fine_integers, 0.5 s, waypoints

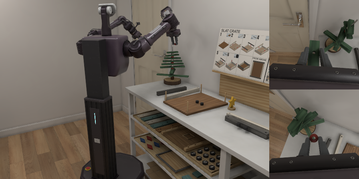R 607 -330 385, 33 -6 -94, -17 -98 0, 22. L 681 -1 387, 54 -45 -71, -64 -77 0, 29. Base. Camera -1464 -964 668, 85 43 -30, 44 -90 -4
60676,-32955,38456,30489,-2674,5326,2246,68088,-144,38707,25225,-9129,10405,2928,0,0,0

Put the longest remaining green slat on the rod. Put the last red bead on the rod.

60482,-32922,38589,30477,-2667,5367,0,67874,-100,38801,25219,-9155,10467,28,1722,2247,888
